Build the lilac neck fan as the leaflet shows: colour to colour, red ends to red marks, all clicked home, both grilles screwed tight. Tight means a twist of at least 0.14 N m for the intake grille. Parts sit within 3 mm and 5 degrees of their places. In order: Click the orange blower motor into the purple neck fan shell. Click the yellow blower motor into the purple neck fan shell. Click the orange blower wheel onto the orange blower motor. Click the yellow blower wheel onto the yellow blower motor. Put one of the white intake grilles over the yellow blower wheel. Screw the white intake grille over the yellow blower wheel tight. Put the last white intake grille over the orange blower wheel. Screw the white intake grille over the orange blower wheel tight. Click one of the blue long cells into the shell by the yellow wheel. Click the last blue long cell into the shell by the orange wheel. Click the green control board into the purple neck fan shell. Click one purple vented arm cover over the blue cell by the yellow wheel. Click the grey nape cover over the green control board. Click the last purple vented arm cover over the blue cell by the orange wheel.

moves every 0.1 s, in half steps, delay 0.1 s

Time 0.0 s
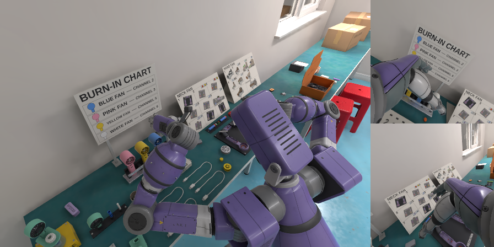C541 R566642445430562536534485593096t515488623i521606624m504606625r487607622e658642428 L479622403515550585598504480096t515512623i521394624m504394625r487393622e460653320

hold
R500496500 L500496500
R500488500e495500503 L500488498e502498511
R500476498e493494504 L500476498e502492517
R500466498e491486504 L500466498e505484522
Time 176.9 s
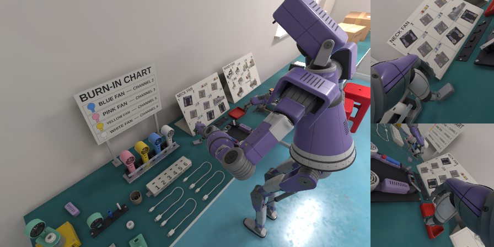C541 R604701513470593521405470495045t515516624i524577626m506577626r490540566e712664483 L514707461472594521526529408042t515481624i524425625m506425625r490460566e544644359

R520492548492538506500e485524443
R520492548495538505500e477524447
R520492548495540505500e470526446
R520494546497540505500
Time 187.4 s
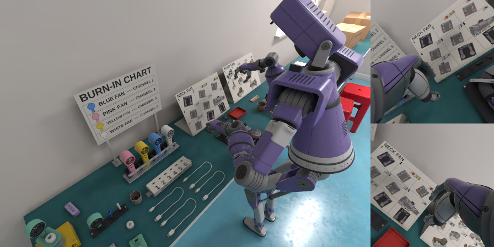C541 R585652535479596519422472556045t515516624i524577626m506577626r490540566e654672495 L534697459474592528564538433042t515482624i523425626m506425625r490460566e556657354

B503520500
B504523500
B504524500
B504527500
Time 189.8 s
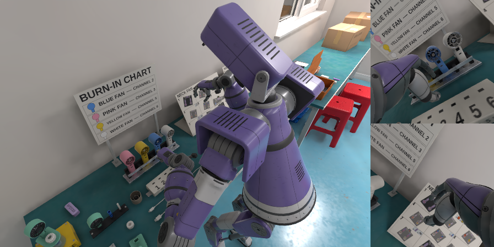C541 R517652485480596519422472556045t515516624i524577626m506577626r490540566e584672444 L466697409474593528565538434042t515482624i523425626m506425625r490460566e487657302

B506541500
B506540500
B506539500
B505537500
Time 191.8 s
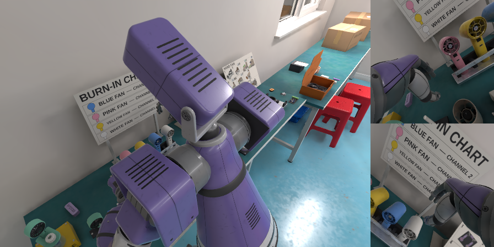C541 R468652448479596519422472556045t515516624i524577626m506577626r490540566e536672408 L417697372474592528565538434042t515482624i523425626m506425625r490460566e439657267

B500503500
hold
hold
hold
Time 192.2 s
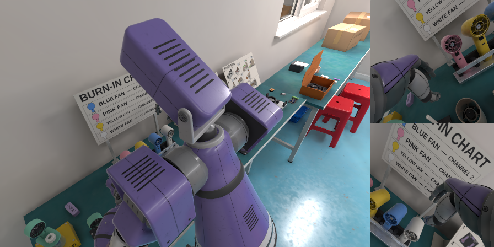C541 R467652447479596519422472556045t515516624i524577626m506577626r490540566e535672407 L416697371474593528565538434042t515482624i523425626m506425625r490460566e438657266

hold
L482502498499490498500t500503501i501497500m500497500
L466504498497480493500t500506501i501493500m500493500
L449506496496470491500t500506500
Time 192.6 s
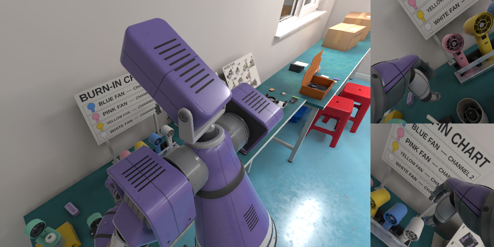C541 R467652447479596519422472556045t515516624i524577626m506577626r490540566e535672407 L414697371474593526568537436045t515483624i524424626m506423626r490460566e438657266

L443508497494466490500i500496500
L439508496492466490500
L437506496493464488500
L438506494494464488500
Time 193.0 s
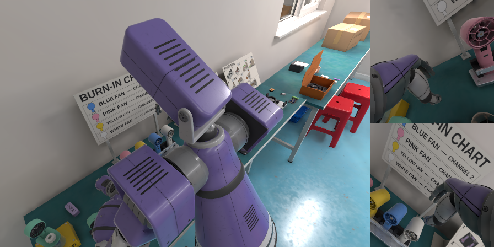C541 R467652447479596519422472556045t515516624i524577626m506577626r490540566e535672407 L402699370476596516583529452055t515488624i524418626m506418626r490460566e438661273

L440506494494464490500e489514549
L442506495492464490500e486510550
L442506495492464490500
L442506495494464490500
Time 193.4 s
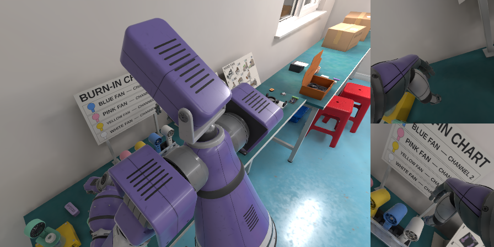C541 R467651447479596519422472556045t515516624i524577626m506577626r490540566e535672407 L390701368481598506595520475055t515488624i524418626m506418626r490460566e436664282

L444506493494466490500
L444506493494466490500
L444506493492464492500
L444506493492464492500
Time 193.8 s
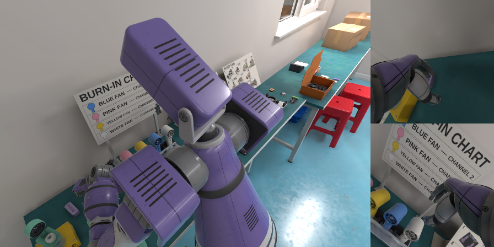C541 R467652447479596519422472556045t515516624i524577626m506577626r490540566e535672407 L378702367488599498599512498055t515488624i524418626m506418626r490460566e434665294

L447506492494464492500
L447508490494464490500
L449510490494466490500
L447510490494464492500
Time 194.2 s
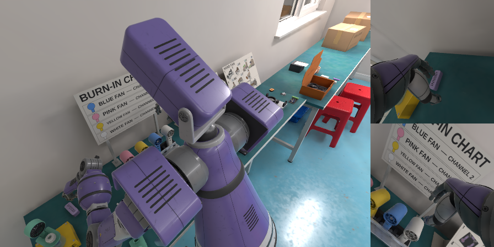C541 R467652447479596519422472556045t515516624i524577626m506577626r490540566e535672407 L369704365495600491598507520055t515488624i524418626m506418626r490460566e430664306

L450514486494464492500
L453520483494464492500
L457526480494466492500
L464538479494470492500
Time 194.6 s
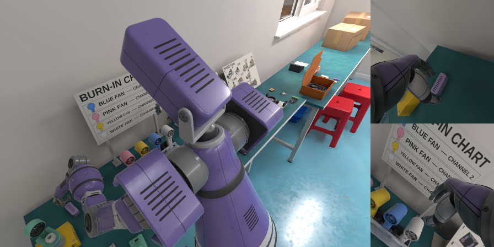C541 R467652447479596519422472556045t515516624i524577626m506577626r490540566e535672407 L358707361505599487588501547055t515488624i524418626m506418626r490460566e426659319

L474544480495476495500
L487532487499486498500
L495512495500494500500
hold
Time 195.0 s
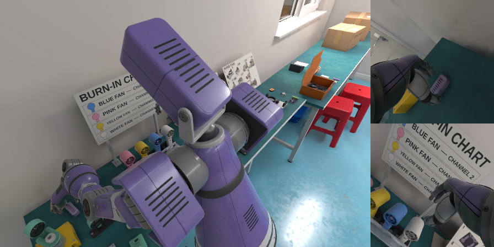C541 R467652447479596519422472556045t515516624i524577626m506577626r490540566e535672407 L353714358511598485581500559055t515488624i524418626m506418626r490460566e423652329

hold
L505500497500502502500
L508502494
L508516494500502500500
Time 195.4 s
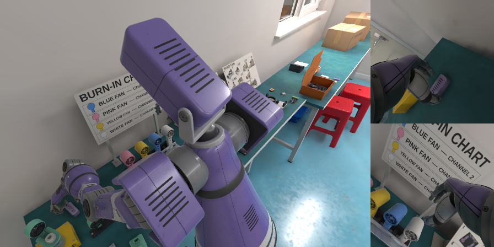C541 R467652447479596519422472556045t515516624i524577626m506577626r490540566e535672407 L354714358511598485581500559055t515488624i524418626m506418626r490460566e423652329

L503528497
L500532500
L500524500
L500512500
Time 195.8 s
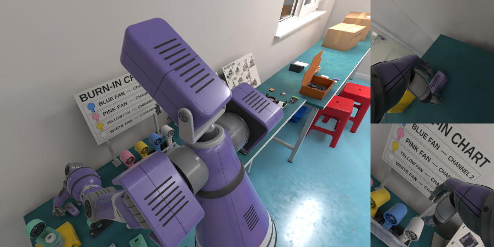C541 R467652447479596519422472556045t515516624i524577626m506577626r490540566e535672407 L355719357511598485581500558055t515488624i524418626m506418626r490460566e424653329

hold
hold
hold
R518520519502504500500
R537540535506508501500
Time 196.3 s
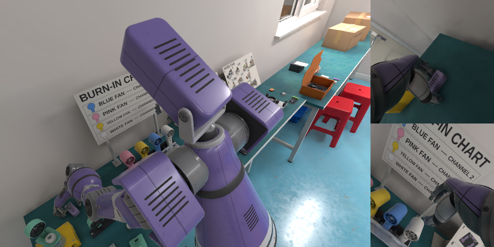C541 R467652447479596519422472556045t515516624i524577626m506577626r490540566e535672407 L355720357511598485581500558055t515488624i524418626m506418626r490460566e424653329

R554560552508510502500
R560566559510512502500 Li500499500
R562570562510512502500
R563572562512512503500
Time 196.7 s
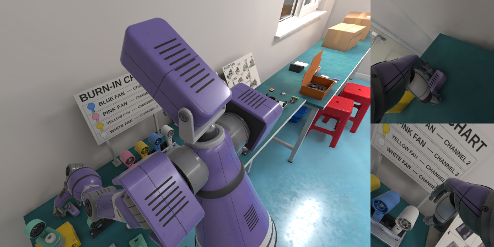C541 R475660455480595524425469559045t515516624i524577626m506577626r490540566e549675401 L355720357511598485581500558055t515488624i524418626m506418626r490460566e424653329

R563572562512512503500
R562568560512512503500
R555562554510512502500
R547552546508510502500
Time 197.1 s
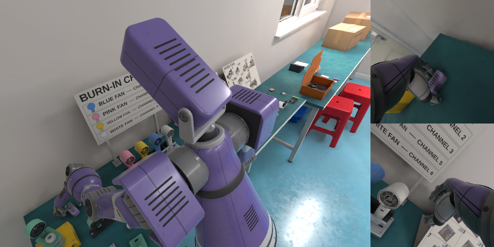C541 R488675468480593532431464562045t515516624i524577626m506577626r490540566e562676393 L355720357511598485581500558056t515489624i524418625m506418626r490460566e424653329

R527530527
R510512511
hold
hold
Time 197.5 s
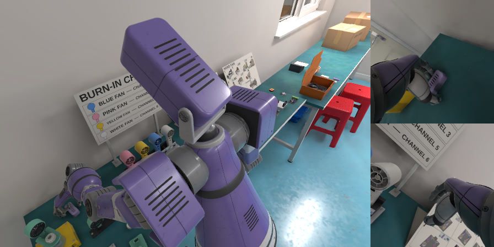C541 R496683476481591537435460564045t515516624i524577626m506577626r490540566e566676390 L355720357511598485581500558056t515489624i524418625m506418626r490460566e424653329

Lt500497500i500503500m500503500
Lt500495500i500505500m500505500
Lt500495500i500505500m500505500
Lt500495500i500505500m500505500
Lt500496500i500505500m500505500
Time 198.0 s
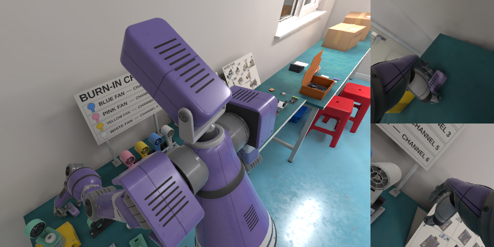C541 R496683476481591537435460564045t515516624i524577626m506577626r490540566e566676390 L355720357511598485581500558048t515485624i524422626m506422626r490460566e424653329

Lt500496500i500505500m500505500
Lt500497500i500505500m500505500
Lt500496500i500506500m500505500
Lt500496500i500506500m500505500
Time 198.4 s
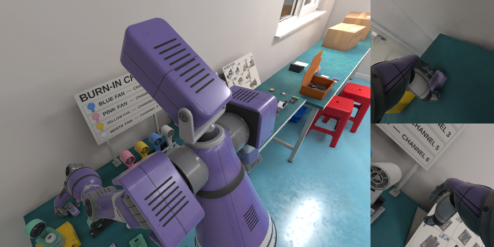C541 R496683476481591537435460564045t515516624i524577626m506577626r490540566e566676390 L355720357511598485581500558038t515480624i524427626m506428626r490460566e424653329

Lt500496500i500506500m500505500
Lt500501500i500501500m500505500
Lm500505500
Lm500506500
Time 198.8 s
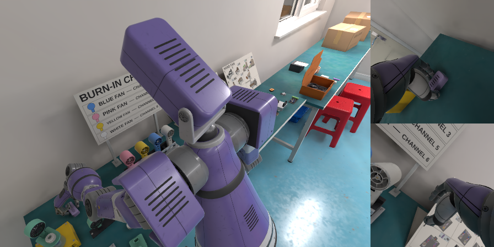C541 R496683476481591537435460564045t515516624i524577626m506577626r490540566e566676390 L354720357510598485581500558031t515479624i524431626m506434626r490460566e424653329

Lm500506500
Lt500493499i499505499m500503499
Lt502477495i499512497m500508496r500500498
Lt503464488i498518494m499514492r500500497
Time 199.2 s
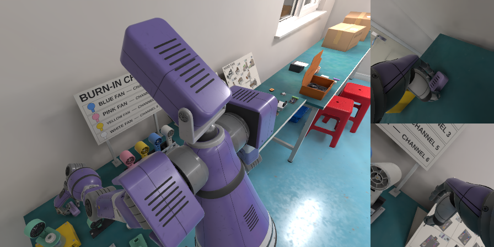C541 R496683476481591537435460564045t515516624i524577626m506577626r490540566e566676390 L355720357510598485581500558031t515481624i524432626m506438626r490460566e424653329

Lt504461486i498518494m499517491
L500496500t503469490i498516495m499515493r500500497
L500482502t503473492i498513496m500514494r500500497
L501466504500504500500
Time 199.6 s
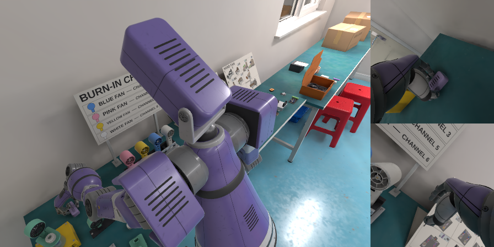C541 R496683476481591537435460564045t515516624i524577626m506577626r490540566e566676390 L355720357511598485581500558026t515477624i524434625m505438625r490460563e424653329

L506458512500514498500m500513494r500500497
L512462519499524496500
L515466524499530494500r500499497e497510470
L518472521499534494500e498510465
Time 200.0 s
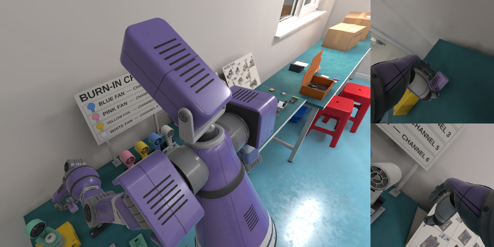C541 R496683475481591537435460564045t515516624i524577626m506577626r490540566e566676390 L356712360510598484586499551026t514478624i524434625m506438625r490460559e425655325

L521476517501536494500t504470490i498514496m499514493r500499498
L522476513501538494500t504467488i498516495m499516492r500499499
L524480512500538492500t504472491i498513496m499514494r500499499
L522480511499538494500t504470491i498514496r500499499
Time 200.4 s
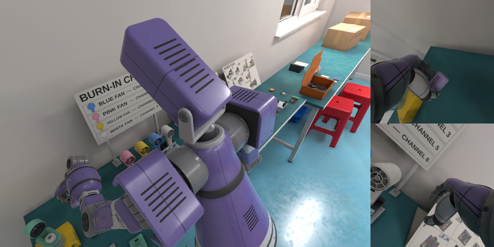C541 R496683476481591537435460564045t515516624i524577626m506577626r490540566e566676390 L360707363510598482596496528026t514477624i524434625m506438625r490459557e425658318

L522482511501538494500t504472492i498513496r499499499
L524482512501540494500
L525484508501540494500
L524484510501540496500
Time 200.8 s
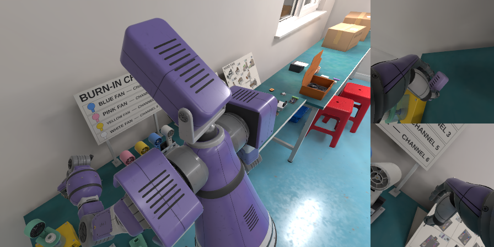C541 R496683476481591537435460564045t515516624i524577626m506577626r490540566e566676390 L365703365508597479600492500026t515477624i523434625m506438625r489457556e425659311

L525484508501540496500t503470490i498514495m500514493
L525486508501538496500t503472491i499514496m500514494
L525486506501540496500t503470490m500514493
L525488506501540496500t503472491i499513496m499514494
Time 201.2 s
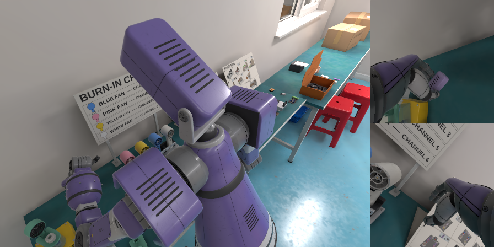C541 R496683476481591537435460564045t515516624i524577626m506577626r490540566e566676390 L369700367505597478596490476026t515477624i523434625m506438625r489457556e425659304

L527490506501540496500
L527490506500538498500
L527490506500538498500e493488468
L527490506502540499500
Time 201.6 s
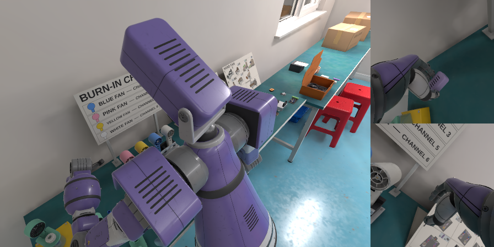C541 R496683476481591537435460564045t515516624i524577626m506577626r490540566e566676390 L375698368500597477584488447026t515477624i524434625m506438626r489457556e424658297

L528490504502540499500t504470490i497514495m499515493
L528492504502540499500t504472491i497513496m499514493
L528494504502538500500i498513496
L528494502502538500500m500514494
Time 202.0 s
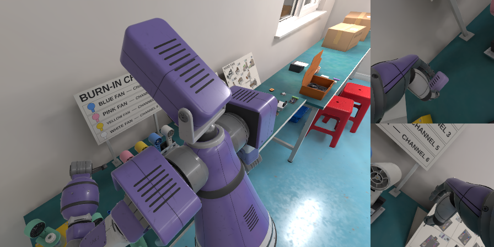C541 R496683476481591537435460564045t515516624i524577626m506577626r490540566e566676390 L380696369494598479565488425026t515477624i523434625m506438625r489457556e423656291

L530496503502540500500m500513494
L530496503504540501500t504470491i498514496m499514494
L530498503504538501500t503472491i498513496
L530498503503538503500
